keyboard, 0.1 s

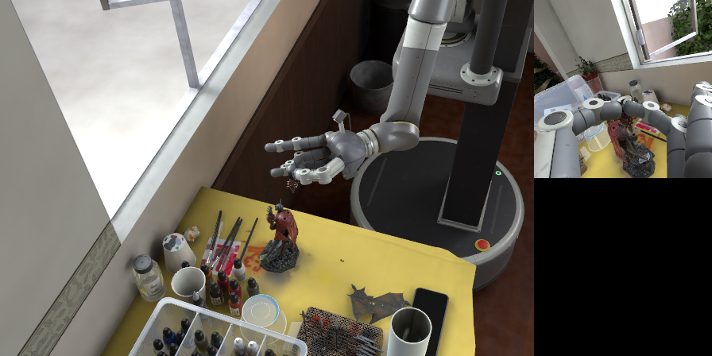R -32 1027 908, -90 -1 -43, -40 40 83, 1, tips 0 -14 156, 30 108 171, 0 11 162, -30 95 176. Camera 1253, -6 75 66, 100 8 0

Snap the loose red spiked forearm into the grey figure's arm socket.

> a6 f2 s3 x1 thumb 0 -3 1 middle 0 4 3
